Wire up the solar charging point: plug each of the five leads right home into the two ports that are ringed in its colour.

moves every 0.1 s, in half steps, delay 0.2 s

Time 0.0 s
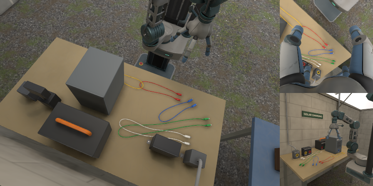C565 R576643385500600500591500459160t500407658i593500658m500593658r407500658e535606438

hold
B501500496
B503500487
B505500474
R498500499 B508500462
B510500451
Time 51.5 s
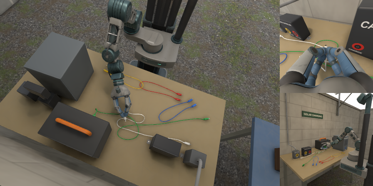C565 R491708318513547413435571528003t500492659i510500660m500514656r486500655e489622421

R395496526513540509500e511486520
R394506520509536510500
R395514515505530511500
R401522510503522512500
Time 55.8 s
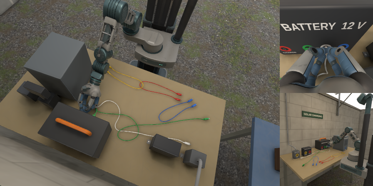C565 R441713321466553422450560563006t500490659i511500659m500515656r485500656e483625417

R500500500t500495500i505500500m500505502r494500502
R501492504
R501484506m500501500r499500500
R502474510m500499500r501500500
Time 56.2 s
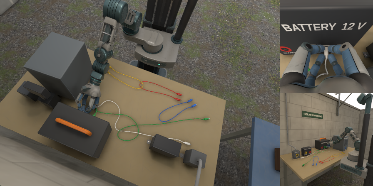C565 R441713321466553422450560562023t500480658i520500658m500521658r479500658e483625417

R511472512500498500500t500498500i502500500m500500499r500500499
R539480515500486500500
R570492518500472500500m500501500r499500500
R592498523502464500500
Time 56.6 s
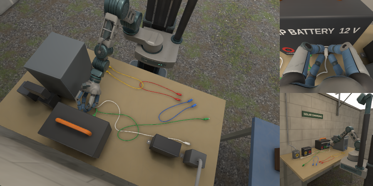C565 R445707324469552421447560560024t500478658i521500658m500521657r479500657e485621422

R603500526502460500500
R607500525500458500500
R609502525500456500500
R609502525502456500500
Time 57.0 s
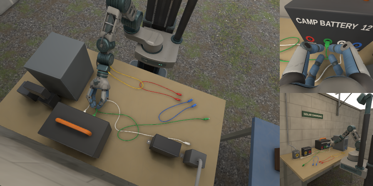C565 R464707328489553416434559546026t500478658i522500658m500522658r478500658e487618429

R609504525502456500500e510506516
R609504525502458500500
R609504525502458500500
R609506523502456500500
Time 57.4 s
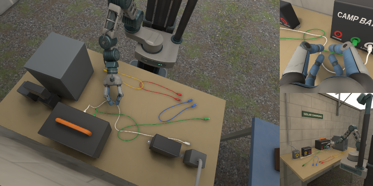C565 R488707334514554417423558525026t500478658i522500658m500522658r478500658e489618432

R609508523502456500500
R609508525502456500500
R609508523502458500500
R607508523500458500500e512512472
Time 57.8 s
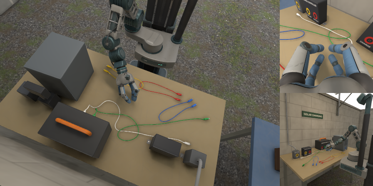C565 R515709340542555428418558497026t500478658i522500658m500522658r478500658e490618429

R607508523500458500500e516512471
R609510523502458500500e517512461
R608510521502458500500e521514458
R606512522502458500500
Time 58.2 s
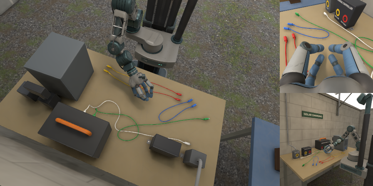C565 R536710345559556442422557475026t500478658i522500658m500522658r478500658e494620422

R604510522502460500500
R591512519502464500500
R576508515500472500500
R554506511500480500500
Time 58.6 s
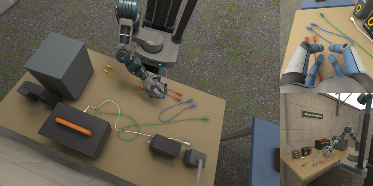C565 R561713350575556466434558452026t500478658i522500658m500522658r478500658e499623412

R537504508500486500500
R517502504500492500500
hold
hold
